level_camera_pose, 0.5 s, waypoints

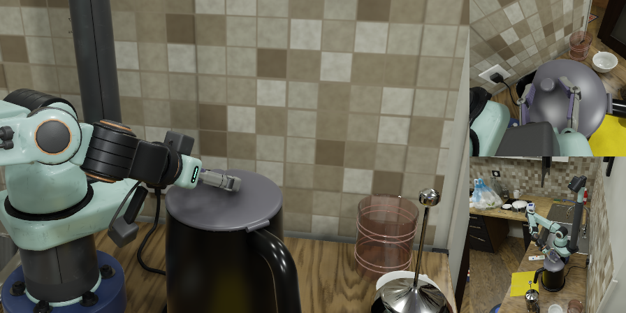R -27 369 661, 46 54 71, 84 -1 -54, 47. Camera 604, 0 46 89, 100 1 0
R493592415546554571584499446047

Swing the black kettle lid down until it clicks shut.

R487576406546554570584500445047
